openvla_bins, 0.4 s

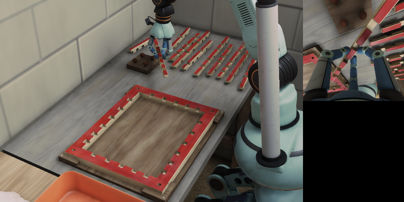R 40 -188 1647, -3 81 58, 98 -8 16, 18, tips 0 -19 147, 14 8 146, -13 8 145. Base. Camera 889, 0 -82 -58

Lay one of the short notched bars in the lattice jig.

116 173 65 128 91 104 4 128 128 128 128 128 128 128 128 128 128 128 128
